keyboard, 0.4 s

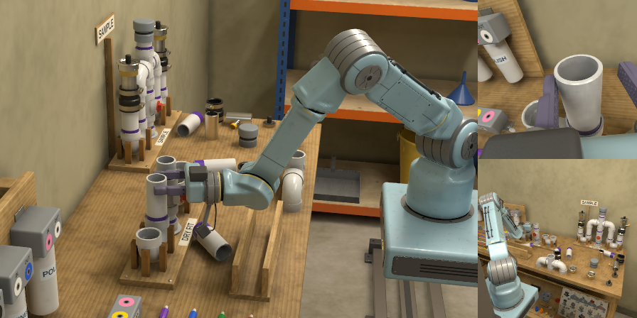R -136 732 1418, -99 0 -12, -12 0 99, 58. Base. Camera 903, 1 42 91, 100 -3 0

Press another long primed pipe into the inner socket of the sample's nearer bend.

> d1 r33 s2 k4 q2 l4
